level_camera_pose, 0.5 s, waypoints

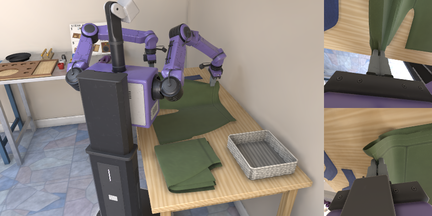R 304 687 1538, -6 96 28, 19 28 -94, 7. L -78 596 1520, 0 100 1, 19 1 -98, 4. Base. Camera 815, -1 49 87, 100 2 0
R576672635494596528519528406007 L481649630500600501519501402004 B500500500

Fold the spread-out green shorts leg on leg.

R578669624492592538518539410007 L484643611500600500518500402005
